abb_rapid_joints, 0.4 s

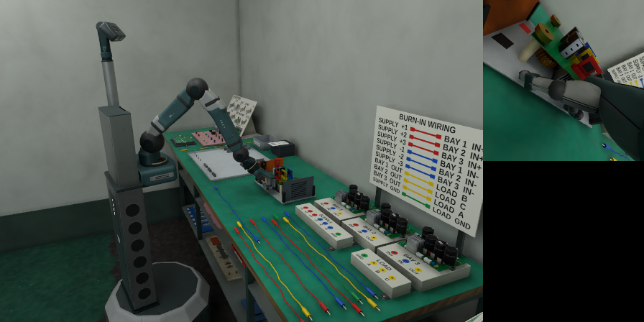R joints 38 38 117 -16 -17, 500 -336 806, -2 -20 -98, 91 -42 6, 0, tips 104 27 80, 21 32 70, 5 34 74. Torso joints 581. Base. Camera -386 -1645 1527, 46 82 -33, 87 -50 -3
MoveAbsJ [37.9,37.8,116.6,-16.2,-16.6], vmax, fine, tool0;
g_MoveTo 0.0;
Set_thumb [104.0,27.0,80.3];
Set_index [20.8,32.2,70.3];
Set_middle [5.3,34.4,74.3];
Set_torso [581.2];
Set_base [0.0,0.0,0.0];

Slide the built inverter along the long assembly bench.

MoveAbsJ [37.0,36.8,118.3,-16.8,-18.2], vmax, fine, tool0;
Set_thumb [104.0,26.9,80.2];
Set_index [21.2,31.7,70.4];
Set_middle [5.3,34.4,74.4];
Set_base [-0.1,0.0,0.0];
